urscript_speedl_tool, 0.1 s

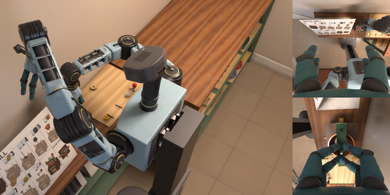R -215 1398 1126, 0 100 0, -86 0 51, 5, tips 18 -10 128, 19 11 130, -19 2 126, -19 -8 128. L -274 989 891, 0 100 0, 51 0 86, 112, tips 19 66 131, 19 -66 131, -19 -66 131, -19 66 131. Base. Camera 1572, 7 76 65, 100 -9 0

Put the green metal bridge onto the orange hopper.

speedl(in_tool([-0.001, 0.002, 0.017, 0.00, 0.00, 0.00]), a=5) # right
rq_move(254) # right
set_thumb([0.000, 0.000, 0.000]) # right
set_index([0.000, 0.000, 0.000]) # right
set_middle([0.000, 0.000, 0.000]) # right
set_ring([0.000, 0.000, 0.000]) # right
speedl(in_tool([0.000, 0.000, 0.000, 0.00, 0.00, 0.00]), a=5) # left
rq_move(0) # left
set_thumb([0.000, 0.000, 0.000]) # left
set_index([0.000, 0.000, 0.000]) # left
set_middle([0.000, 0.000, 0.000]) # left
set_ring([0.000, 0.000, 0.000]) # left
set_base([0.000, 0.000, 0.00])
